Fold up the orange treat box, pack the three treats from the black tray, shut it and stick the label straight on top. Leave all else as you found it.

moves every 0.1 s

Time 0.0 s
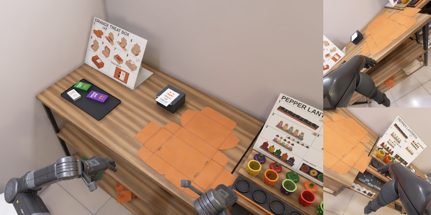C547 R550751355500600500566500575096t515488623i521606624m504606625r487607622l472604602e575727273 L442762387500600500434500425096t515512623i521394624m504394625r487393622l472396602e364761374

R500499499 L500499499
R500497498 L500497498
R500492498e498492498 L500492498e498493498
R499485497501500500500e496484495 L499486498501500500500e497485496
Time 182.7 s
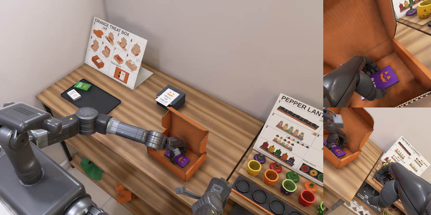C547 R549756367509598516549482585055t515512624i521582625m504582626r487582622l473585609e509667279 L521789430514598487433500425051t515490624i521424626m504424625r488424621l473427610e421736441

hold
L499500500
hold
Lt501485499i500507499m500504500r500501500
Lt500495500i500502500m500501500
Lt500501500i500499500m500499500r500499500l500499500
Lt500501500i500498500m500498500r500498500l500498500
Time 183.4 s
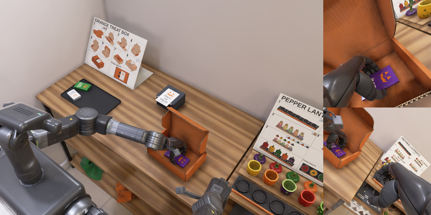C547 R549756366509598516549482585055t515512624i521582625m504582626r487582622l473585609e510667279 L521789430514598487433500425054t515492624i521423626m504424625r487423621l473427610e421736440

Lt500501500i500498500m500497500r500497500l500497500
Lt500501500i500497500m500496501r500497500l500497500
Lt500504500i500493500m500491501r500493500l500493500
Lt500509500i500488500m500484501r500488500l500484499
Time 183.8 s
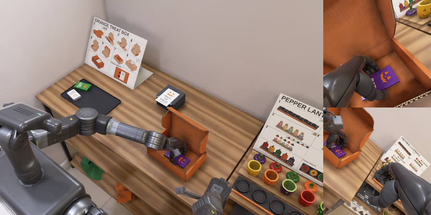C547 R549756366509598516549482585055t515512624i521582625m504582626r487582622l473585609e510667279 L521789430514598487433500425061t515495624i521417626m504420625r487418621l473420610e421736440

Lt500506500m500482500l500485499
Lt500501500m500484500
L499497500m500489499l500498499
L499481500
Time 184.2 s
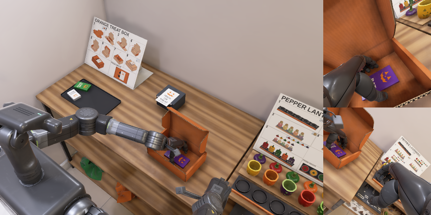C547 R549756366509598516549482585055t515512624i521582625m504582626r487582622l473585609e510667279 L521788430514598487433500425078t515498625i521409626m504402625r487409621l473410609e421736440

L499462501t500499500m500502500e503479506
L499451500m500507501e504465509
L495452499m500508501e502465509
L475460493e489477517
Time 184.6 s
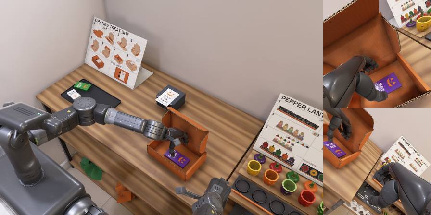C547 R549756366508598516549482585055t515512624i521582625m504582626r487582622l473585609e510667279 L519769429514598487433500425074t515497624i521409626m504408625r487409621l473411609e421724444

L455468488e475486526
L443477497e465492530
L440482510e458497530
L443490525e451504529
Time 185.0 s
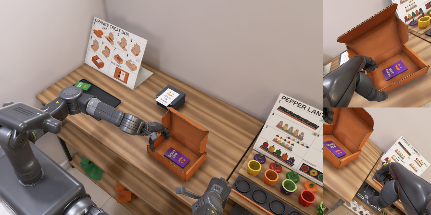C547 R549756367509598516549482585055t515512624i521582625m504582626r487582622l473585609e510667279 L496760430515598487433501425073t515497624i521409626m504409626r487409621l473411609e406720457

L447497535
L448499541500499502500
L449499542500498502500
L452502544501497502500e445497513
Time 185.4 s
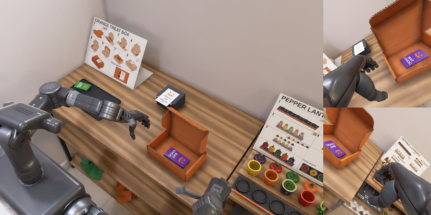C547 R549756367509598516549482585055t515512624i521582625m504582626r487582622l473585609e510667279 L474760447514598488435500424073t515497624i521409626m504409626r487409621l473411609e382722466

L455504545501496502500e448496508
L457505548502496502500e449497505
L458506550502496502500e451498501
L459507549501496502500e455498498
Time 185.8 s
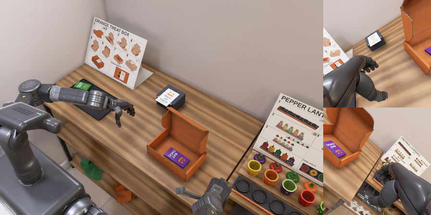C547 R549756366508598516549482585055t515512624i521582625m504582626r487582622l473585609e510667279 L456762468512599491440500420073t515497624i521409626m504409626r487409621l473411609e360721469

L459507550501495502500e458497496
L458508550502495502500e461497494
L459506549502495502500
L459506550502495502500
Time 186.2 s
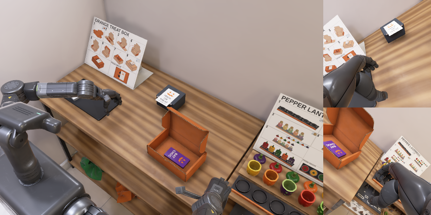C547 R548756367509598516549482585055t515512624i521582625m504582626r487582622l473585609e510667279 L439766489509599494446500416073t515497624i521409626m504409626r487409621l473411609e343720466

L459507549502496502500
L458508550502496502500
L459507550502495502500
L460507549501495502500e485497494
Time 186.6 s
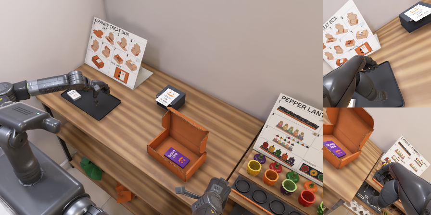C547 R548756367509598516549482585055t515512624i521582625m504582626r487582622l473585609e510667279 L421769511506600497451500413073t515497624i521409626m504409626r487409621l473411609e333719463

L459507549502495502500e489495496
L460506549502495502500
L459507549502495502500
L460506549502496502500
